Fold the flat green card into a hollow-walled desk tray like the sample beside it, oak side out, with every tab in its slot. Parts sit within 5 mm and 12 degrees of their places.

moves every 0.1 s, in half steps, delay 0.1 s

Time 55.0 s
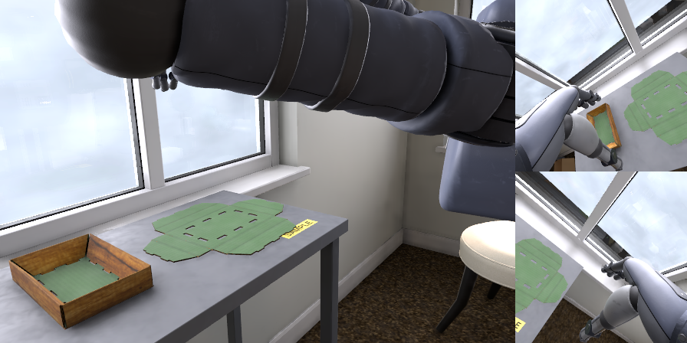C514 R520501482500600500418500558096t515488623i521606624m504606625r487607622l472604602e601477516 L474501410500600500581500442096t515512623i521394624m504394625r487393622l472396602e477486323

hold
Rt507504501i500503499m500501500
Rt537527501i501509496m500509499r500504499
Rt558557487i503525486m500522495r499513495l497504497
Rt552583467i505531479m500539482r497528485l494509493
Rt513590453i505531475m500536479r495531480l490516486
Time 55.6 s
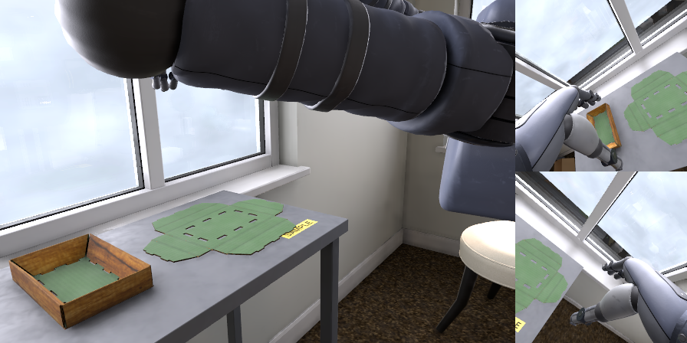C514 R520501482500600500418500558090t549510624i522614621m504616624r487611620l471605602e601477516 L474501410500600500581500442096t515512623i521394624m504394625r487393622l472396602e477486323

Rt487564462l491516485
Ri501503496m501507493r498509492l494508492
Rt488510495i500499502m501499501r500503497l497503496
Rt495497506i501491509m500474517r501489509l499499500
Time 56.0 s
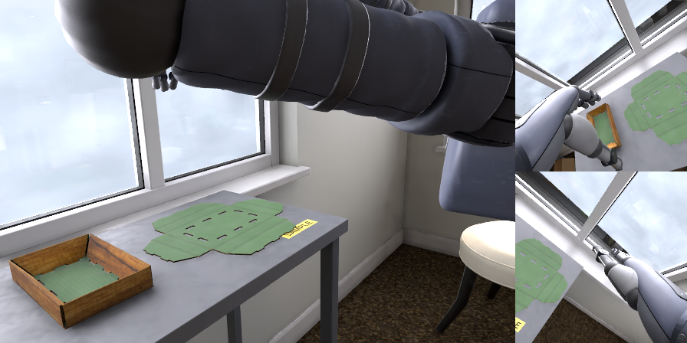C514 R520501482500600500418500558034t563598577i527643598m504651604r483641601l462618591e601477516 L474501410500600500581500442096t515512623i521394624m504394625r487393622l472396602e477486323

Rt490490513i502482515m500418515r503441520l502475512
Rt483483516i503476517m501394474r506401493l511435504
Rt476482512m501418446r506411452l516422472
Rt483488505i501490506r504452439l512447451
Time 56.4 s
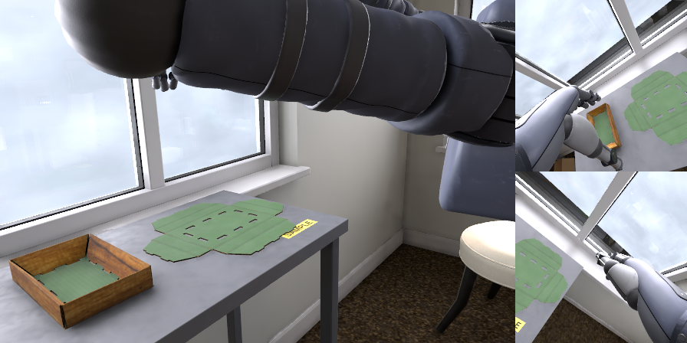C514 R520501482500600500418500558000t551592589i529626613m504573620r486585621l466590605e601477516 L474501410500600500582500442096t515512623i521394624m504394625r487393622l472396602e477486323

Rt490493502i500493504l507481460
Ri499493503m500500493l503500484
Rt499498502m500501495r500501496l501501495
Rt500499500l500501496 Lt507496501i500497499m500499500
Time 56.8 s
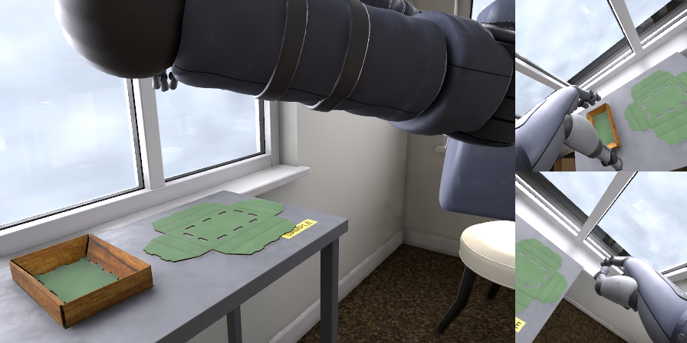C514 R520501482500600500418500558000t533579594i529613620m505539568r490537560l478536558e601477516 L474501410500600500582500442096t515512623i521394624m504394625r487393622l472396602e477486323

Rt500499500m500501497r500500499l500501497 Lt537473501i501491496m500491499r500496499
Lt558443487i503475486m500478495r498487495l497496497
Lt552417467i505469479m500461482r496472485l494491493
Lt513410453i505469475m500464479r496469480l490484486
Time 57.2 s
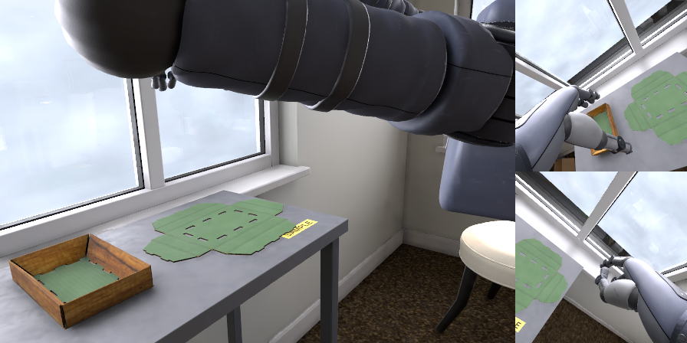C514 R520501482500600500418500558000t533578594i529610621m505540564r490538559l478537555e601477516 L474501410500600500582500442090t549490624i522386621m504384624r487389620l471395602e477486323

Lt487436462m500480487l491484485
Li501497496m500492493r499491492l494492492
Lt488490495i500501502m501501501l497497497
Lt495503506i501509509m500524515r500513510l499501500
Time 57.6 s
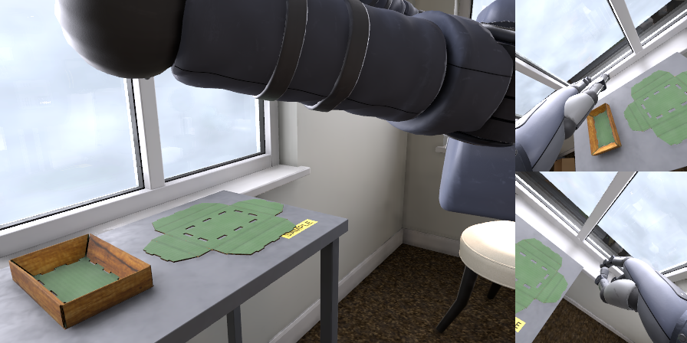C514 R520501482500600500418500558000t533578594i529610621m505540564r490538559l478538555e601477516 L474501410500600500582500442033t563402577i527357597m504351606r483358601l462382591e477486323

Lt490510513i502518515m501581514r503561520l502525513
Lt482517516i503524517m501606474r506598491l511567505
Lt476518512m501582446r506588450l516578472
Lt483512505i501510506r504547442l512553450
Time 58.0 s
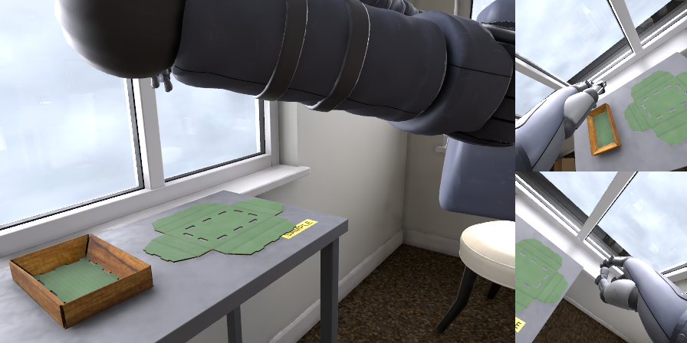C514 R520501482500600500418500558000t533578594i529610621m505540564r490538559l478538555e601477516 L474501410500600500581500442000t551409589i528374613m505427620r486416620l466409606e477486323

Lt490507502i500507504l507517460
Lt497503502i499507503m500500493l503500485
Lt499502502m500499495r500499494l501499495
Lt500501500
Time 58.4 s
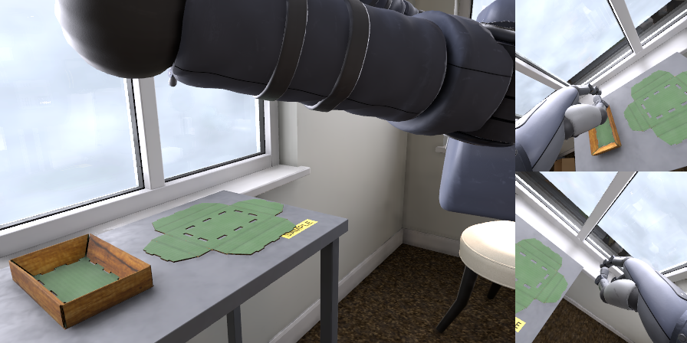C514 R520501482500600500418500558000t533578594i529610621m505540564r490538559l478538555e601477516 L474501410500600500582500442000t533421594i529387620m505461568r490463563l478463558e477486323

Lr500500498l500500498
R500502500e502494502 L500502500m500500499r500500499l500500499e500494496
Re502488504 Ll500500499e500488494
Re502486506 Le500486492
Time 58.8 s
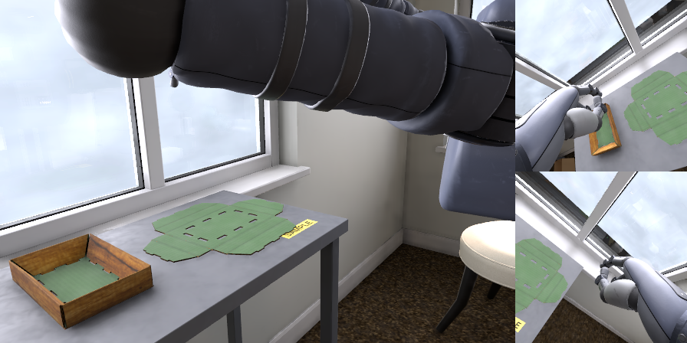C514 R520501482500600500418500558000t533578594i529610621m505540564r490538559l478538555e601476516 L474501410500600500582500442000t533422594i529390621m505460564r490463559l478463555e477486323

Re502486506 Le500484492
Re504484506 Le500482492
Re504480506 Le500480492
Re502478506 Le500478490
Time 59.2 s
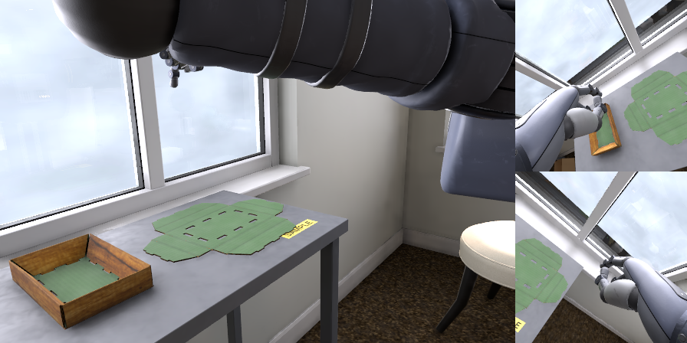C514 R520501482500600500418500558000t533578594i529610621m505540564r490538559l478538555e601473517 L474502410500600500581500442000t533422594i529390621m505460564r490463559l478462554e477482322

Re502478506 Le500476490
Re502478506 Le502476490
Re504476504 Le502474490
Re502478504 Le502476492
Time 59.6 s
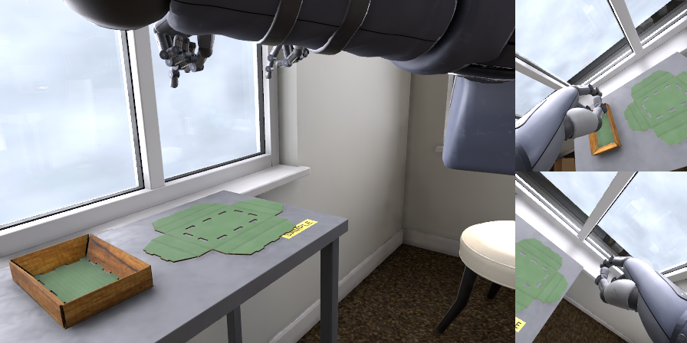C514 R520501482500600500418500558000t533578594i529610621m505540564r490538559l478538555e602468519 L474502410500600500581500442000t533422594i529390621m505460564r490463559l478462554e477477320

Re502480504 Le500478492
Re502480504 Le500478494
Re502480504 Le502478494
Re500480504 Le502478494
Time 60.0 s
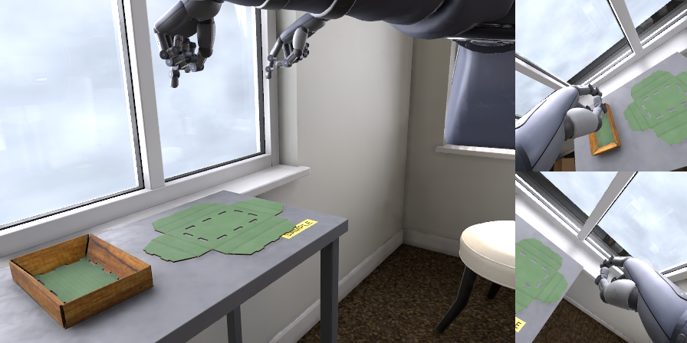C514 R520501482500600500418500558000t533578594i529610621m505540564r490538559l478538555e602464520 L474502410500600500581500442000t533422594i529390621m505460564r490463559l478462554e478472318

Re500482502 L500498500e502480494
R500498500e500486502 Le502484496
Re500490502 Le500488498
hold
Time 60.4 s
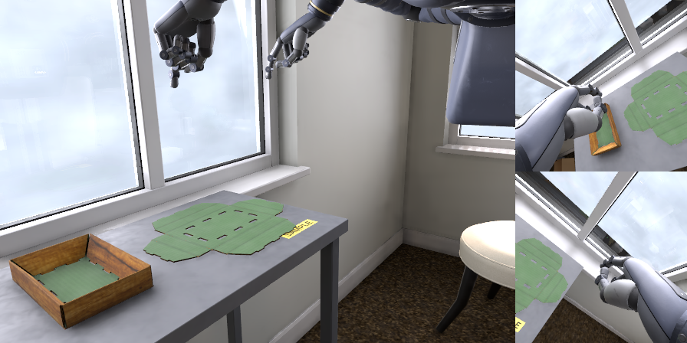C514 R520501482500600500418500558000t533578594i529610621m505540564r490538559l478538555e602460520 L474502410500600500582500442000t533422594i529390621m505460564r490463559l478462554e478468317

hold
hold
hold
hold
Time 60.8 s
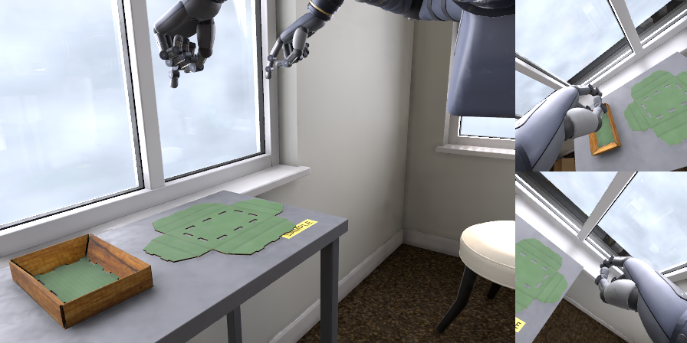C514 R520501482500600500418500558000t533578594i529610621m505540564r490538559l478538555e602459520 L474502410500600500582500442000t533422594i529390621m505460564r490463559l478462554e478467317

hold
R500500498498500500500
R500506492494500500500
R498514482486500500500
R498522470478500500500
R498530458468502500500
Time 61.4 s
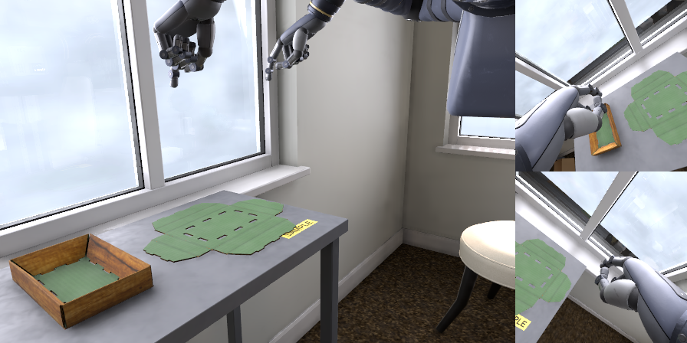C514 R520503480500600495418503558000t533578594i529610621m505540564r490538559l478538555e602461520 L474501410500600500582500442000t533422594i529390621m505460564r490463559l478462554e478467317

R496536446458502500500e502526502
R496536436448504500500
R499534424440508498500
R501528416432512495500
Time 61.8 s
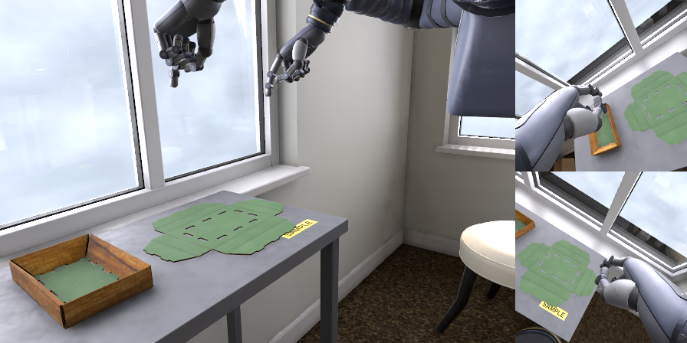C514 R519509468501594466419520556000t533578594i529610621m505540564r490538559l478538555e602466521 L474501410500600500582500442000t533422594i529390621m505460564r490463559l478462554e478467317

R499516410422518495500e510546500
R499502410414524491500
R497484414406528487500
R491466424400534483500e520556496
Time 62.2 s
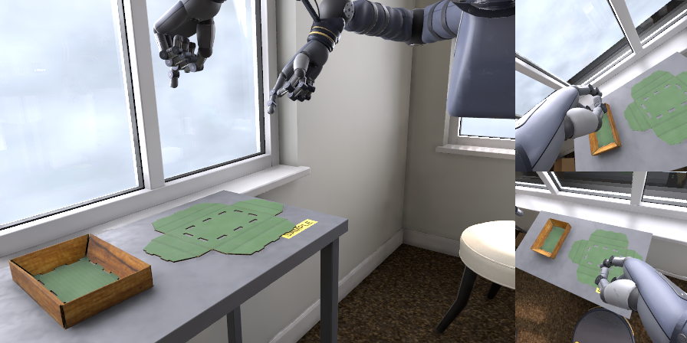C514 R519512447497562422428553545000t533578594i529610621m505540564r490538559l478538555e604477521 L474502410500600500582500442000t533422594i529390621m505460564r490463559l478462554e478467317

R482450440394540479500e522554494
R474438462388544473500e524554492
R466432490382548465500e526554490
R458430522378550459500e526548490
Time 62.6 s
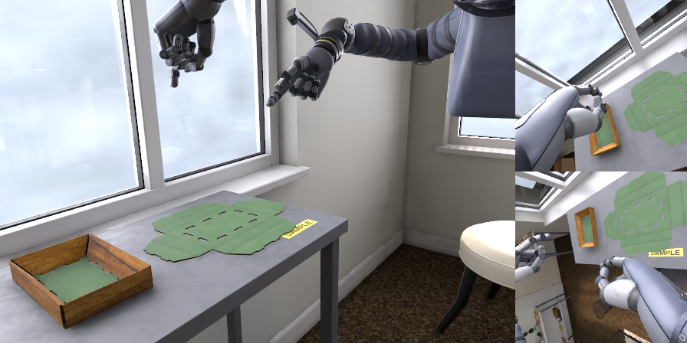C514 R515500433475494403447585508000t533578595i529610621m505540564r490537559l478538555e608489520 L474501410500600500581500442000t533422594i529390621m505460564r490463559l478462554e478467317

R454440552376552455500
R453456578376552451500
R457478594378552449500
R463502600382548449500
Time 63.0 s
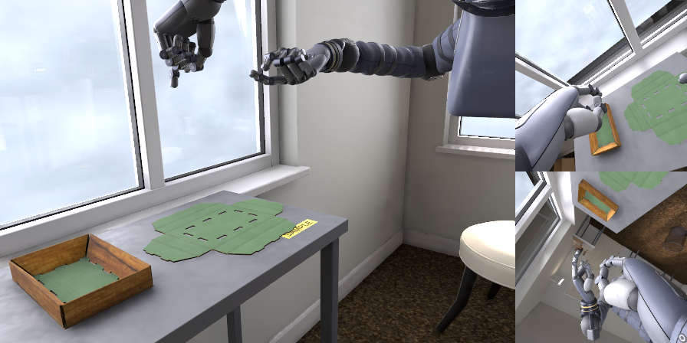C514 R503485444434441454468578447000t533578595i529610621m505540564r490537559l478538555e614498517 L474501410500600500582500442000t533422594i529390621m505460564r490463559l478462554e478467317

R471524598386546449500
R481544592390544449500e514524490
R493560580396540449500e514524490
R506574564400538449500
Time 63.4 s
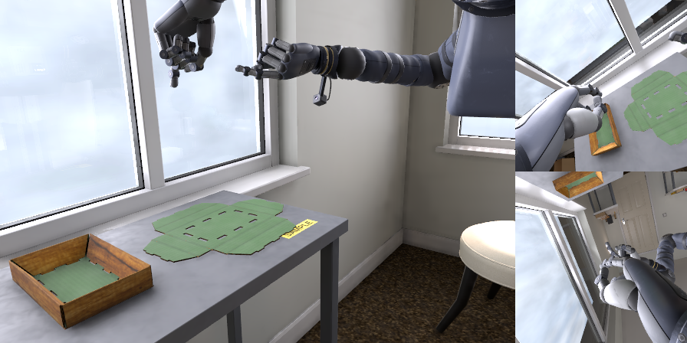C514 R496490468410465526464528411000t533578595i529610621m505540564r490537559l478538555e617503516 L474501410500600500582500442000t533422594i529390621m505460564r490463559l478462554e478467317

R516580548406538451500
R526584532414536451500
R534586516422532451500
R542584504428532453500e508514492
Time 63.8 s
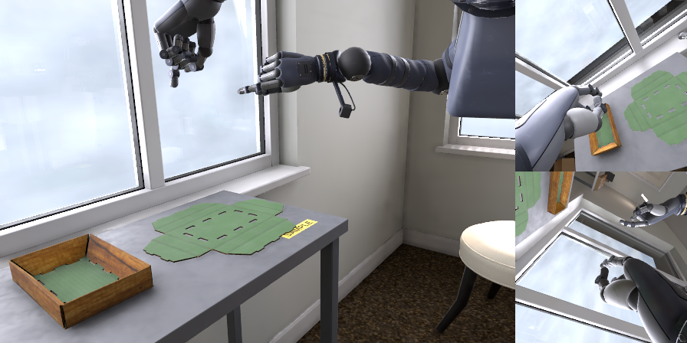C514 R499510480420528553442485420000t533578595i529610621m505540564r490537559l478538555e620507514 L474501410500600500582500442000t533422594i529390621m505460564r490463559l478462554e478467317

R546578494434530455500e508516490
R550568484442526458500e506512492
R552560480450524460500
R550550476456522462500
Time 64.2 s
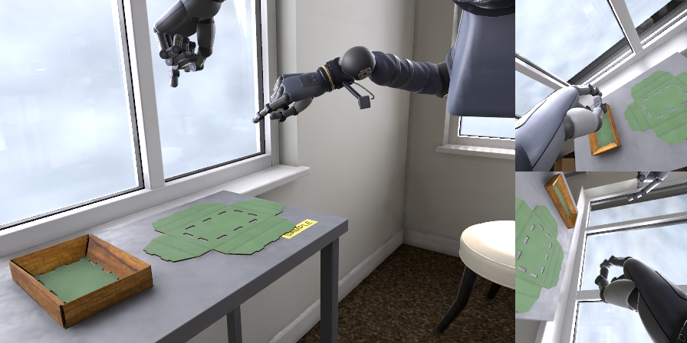C514 R510528479448574542420475446000t533578595i529610621m505540564r490537559l478538555e622509513 L474501410500600500581500442000t533422594i529390621m505460564r490463559l478462554e478467317

R546542476464518466500
R542532478470514470500
R536524482476512476500
R528516484482510480500
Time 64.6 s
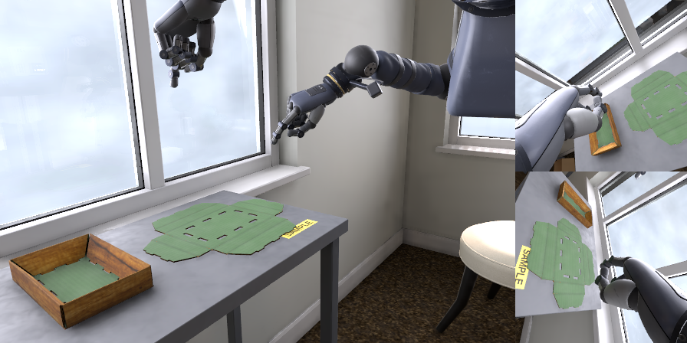C514 R521538474475594524408484464000t533578595i529610621m505540564r490537559l478538555e623510512 L474501410500600500582500442000t533422594i529390621m505460564r490463559l478462554e478467317

R520512488488506486500e500508496
R512506494494504492500
hold
hold
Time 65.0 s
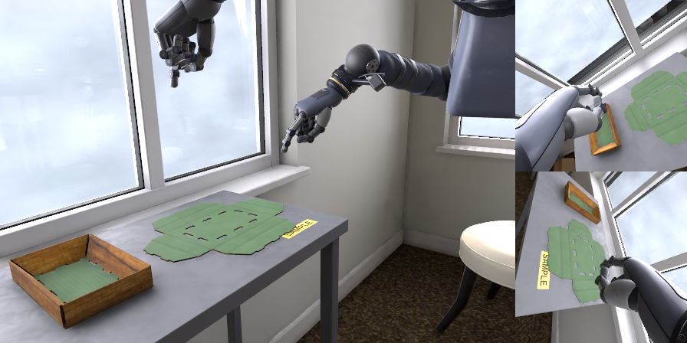C514 R526541471486598516405492470000t533578595i529610621m505540564r490537559l478538555e623511512 L474501410500600500582500442000t533422594i529390621m505460564r490463559l478462554e478467317

hold
R506510484502494502500 L506522500502516500500
R512520468502488502500 L510544502502532500500
R514526458504486502500 L512556502502538500500
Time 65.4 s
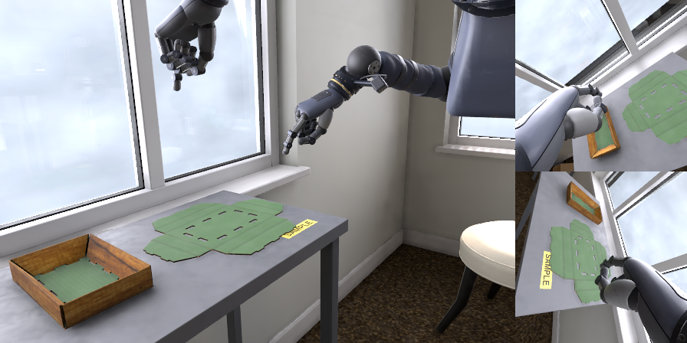C514 R527543469485598516406491467000t533578595i529610621m505540564r490537559l478538555e623511511 L475505410500600501577500436000t533422594i529390621m505460564r490463559l478462554e478468316

R512526460506486502500 L510556504504538500500
R512528460506486502500 L508558504506536500500
R512528462506488502500 L506558506504536500500
R512528462506488502500 L506558508504538500500
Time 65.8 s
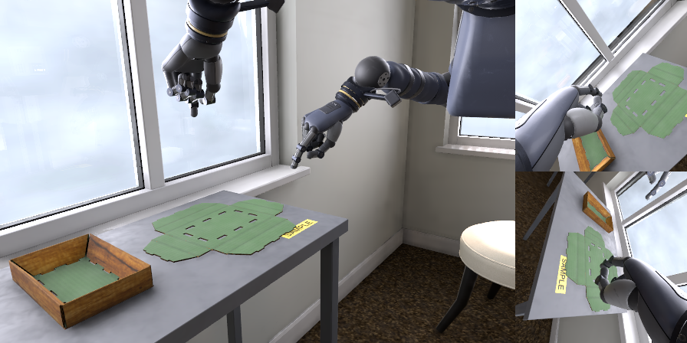C514 R530548461482597518410491458000t533578595i529610621m505540564r490537559l478538555e624515509 L477517411500600503556502418000t533422594i529390621m505460564r490463559l478462554e481473309

R510530462506486504500 L508558510504538498500
R510530462506486504500 L506558510506536498500e504508496
R510530464506488504500 L506558512506536498500e500508504
R512528464508488504500 L504558514504534498500e496514508
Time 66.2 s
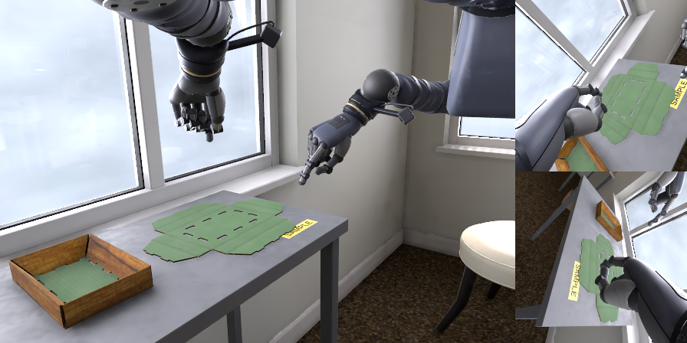C514 R532555453478595521415491449000t533578595i529610621m505540564r490537559l478538555e624519506 L478529414502600506532504405000t533422594i529390621m505460564r490463559l478462554e483477307

R514528464508488504500 L506560514504534498500e494520518
R512528464508488504500 L504560516504534496500e492520520
R512526464508488506500 L504558516504534496500e492526526
R514526466508488506500 L504558516502534496500e490526530
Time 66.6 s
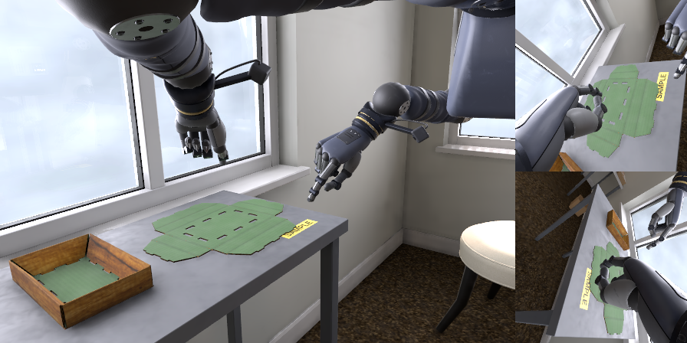C514 R534561445473593524420492441000t533578595i529610621m505540564r490537559l478538555e625524502 L479542417507600507507507400000t533422594i529390621m505460564r490463559l478462554e481480311

R512526466508488506500 L506558518502534496500
R512526466508488508500 L506560520504532496500
R512526468510488508500 L506560520504532496500
R512526468510490508500 L506560520502532496500
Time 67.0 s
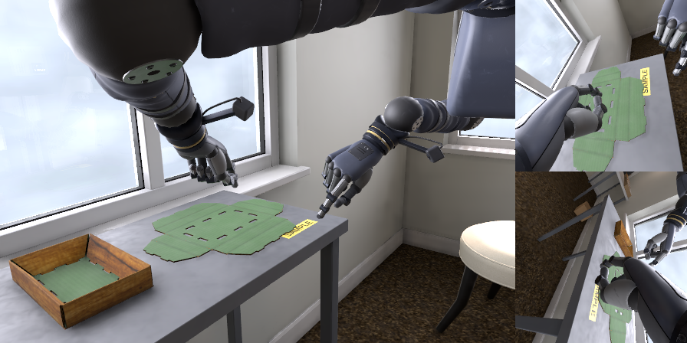C514 R537566438466590527426491434000t533578595i529610621m505540564r490537559l478538555e627528498 L480555421512599507484509402000t533422594i529390621m505460564r490463559l478462554e479487318

R512526468510490508500 L506558520500530494500
R512526468510488510500 L506558520500530494500
R512528470510488510500 L506560522502530494500
R510528470510490510500 L506560522502528494500
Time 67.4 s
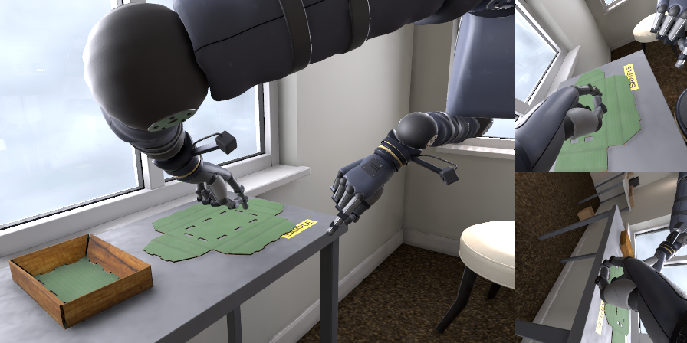C514 R539572431458585531432492427000t533578595i529610621m505540564r490537559l478538555e629532494 L482567425518598504462511408000t533422594i529390621m505460564r490463559l478462554e479496328

R508526472510492510500 L508554520500526496500
R506516482506494508500 L506534512500516498500
hold
L498500500
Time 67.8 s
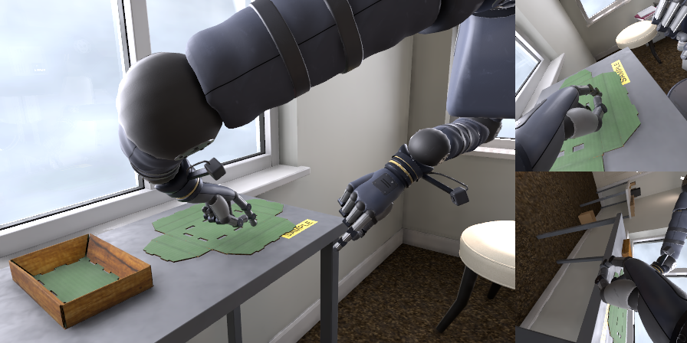C514 R540576427451580533436492423000t533578595i529610621m505540564r490537559l478538555e632535489 L483577428521598502449513415000t533422594i529390621m505460564r490463559l478462554e480505339

hold
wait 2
R500500502
hold
hold
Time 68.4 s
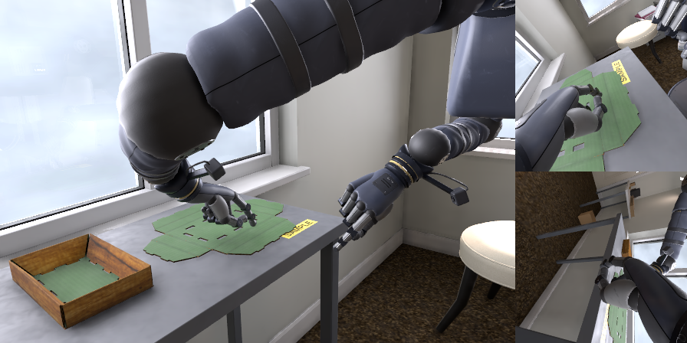C514 R540576427451580533436492423000t533578595i529610621m505540564r490537559l478538555e632535489 L483577428521598502450512415000t533422594i529390621m505460564r490463559l478462554e480505339

hold
L502512500
L502526498e502506510
R500502498 L502530498
R498502498502500500500 L500524496
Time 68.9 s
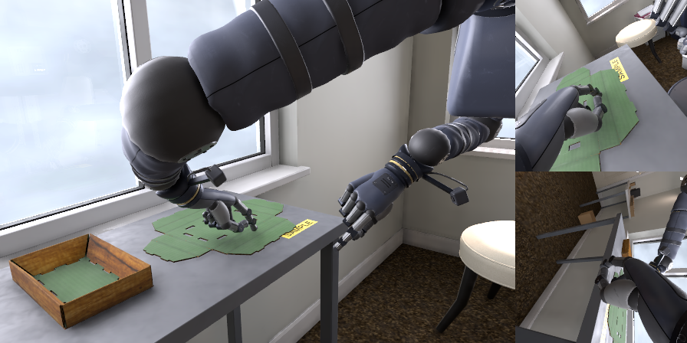C514 R540576427451580533436492423000t533578595i529610621m505540564r490537559l478538555e632535489 L483580428521598502450512415000t533422594i529390621m505460564r490463559l478462554e480506339

L504516492i500501501
R500500498 L510514486
R500502498 L524512478496502502500i500502501
R498502498 L538510468i501504502
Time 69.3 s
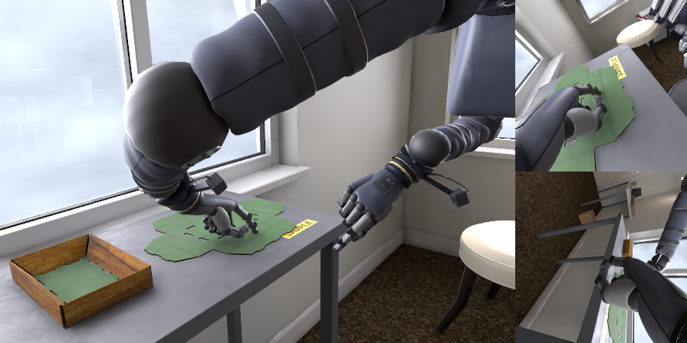C514 R540576427451580534436493423000t533578595i529610621m505540564r490537559l478538555e632535489 L484582427522598503450514414000t533422594i528386619m505460564r490463559l478462554e481507339

R498500496500500502500 L548508458494502502500i501506502
R498500496502500502500 L554508452494502502500i501506503
R498502496 L556506452494502504500i501508503
L554506454494502504500e500482462
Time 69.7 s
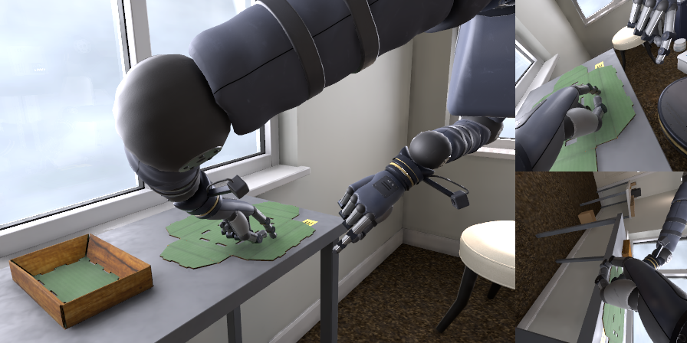C514 R540576426450579534436493423000t533578595i529610621m505540564r490537559l478538555e632536488 L494582419521598502450512415000t533422594i529384619m505460564r490463559l478462554e482505331

R498502498502500502500 L548506458492502504500i500509504
R498504498 L538506464492502504500i500509504
R498506498502500502500 L524506476490504504500i500510504
R498508498 L510506486484504506500i500512504
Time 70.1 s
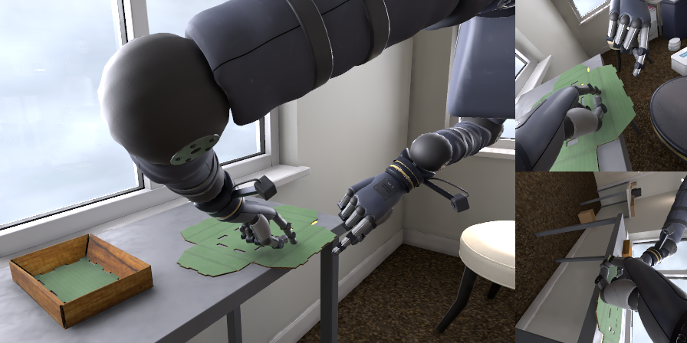C514 R539577426449579535436493423000t533578595i529610621m505540564r490537559l478538555e632537487 L502581412519598499449509414000t533422594i529385619m505460564r490463559l478462554e482502323

R494514500502500502500 L502504494474506510500i500512505
R490520504502500504500 L500504498466508516500i500513505
R490522504502500504500 L498506500460510518500i500514505
R490520504502500502500 L498510500460510518500i499515506
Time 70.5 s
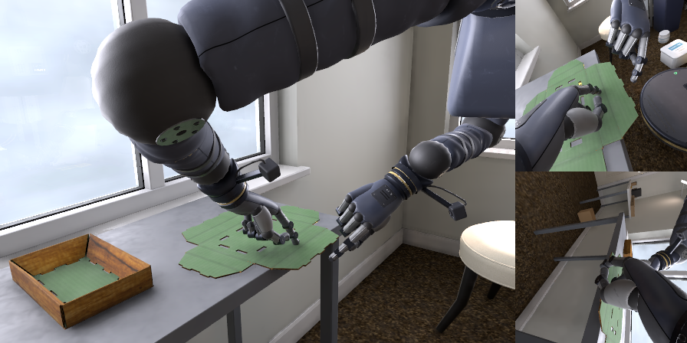C514 R538580426447577536436493423000t533578595i529610621m505540564r490537559l478538555e632538486 L502578412514598485446494416000t533422594i531384619m505460564r490463559l478462554e480499328

R492514502 L498516496468508516500i498516506
Li496516506
Li495517506
hold
